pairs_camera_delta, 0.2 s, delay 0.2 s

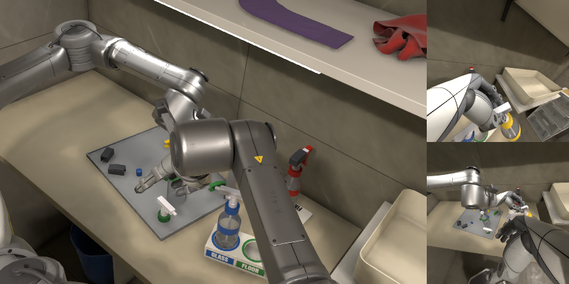R -100 73 818, -70 42 58, 62 -5 78, 71, tips 11 7 134, 25 95 135, 6 94 135, -11 96 132. L 90 86 981, 42 90 -11, -75 27 -60, 11, tips 16 -34 134, 26 -62 135, 8 -61 135, -12 -47 60. Base. Camera 976, 10 -77 -63

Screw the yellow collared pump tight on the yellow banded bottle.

R: position x=+0 y=+1 z=-1 rotation rx=+0.0 ry=-0.1 rz=+0.0 grip=+1 thumb thumb_x=+0 thumb_y=+0 thumb_z=+0 index index_x=+0 index_y=+0 index_z=+0 middle middle_x=+0 middle_y=+0 middle_z=+0 ring ring_x=+0 ring_y=+0 ring_z=+0 | L: position x=+92 y=+27 z=+0 rotation rx=+27.5 ry=-3.4 rz=+13.7 grip=-11 thumb thumb_x=-7 thumb_y=-21 thumb_z=-7 index index_x=-2 index_y=+10 index_z=-4 middle middle_x=-1 middle_y=+8 middle_z=-3 ring ring_x=+0 ring_y=+0 ring_z=+0 | base forward=+0 left=+0 turn_left=+0.0
